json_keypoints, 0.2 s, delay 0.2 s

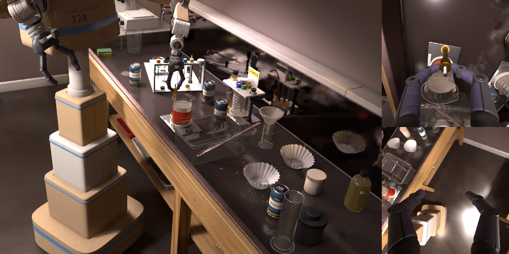R 415 -420 486, 54 17 -82, 3 -98 -18, 84, tips 0 -51 146, 0 50 146. L 359 294 169, 0 0 -100, 26 97 0, 19, tips 0 18 146, 0 -17 146. Base. Camera 1450 -1269 1059, -46 73 -50, 82 56 7
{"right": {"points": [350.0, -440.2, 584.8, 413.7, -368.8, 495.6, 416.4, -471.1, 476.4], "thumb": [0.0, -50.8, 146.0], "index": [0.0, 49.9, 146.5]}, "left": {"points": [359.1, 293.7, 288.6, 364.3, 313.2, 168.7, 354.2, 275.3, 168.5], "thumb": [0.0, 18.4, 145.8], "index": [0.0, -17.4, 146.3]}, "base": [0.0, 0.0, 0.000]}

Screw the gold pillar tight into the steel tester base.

{"right": {"points": [350.0, -440.2, 584.8, 413.7, -368.7, 495.6, 416.4, -471.3, 476.4], "index": [0.0, 50.1, 146.5]}, "left": {"points": [359.0, 293.6, 288.4, 369.8, 300.0, 168.5, 348.6, 288.1, 168.4], "thumb": [0.0, 5.6, 141.2], "index": [0.0, 1.1, 138.8]}}
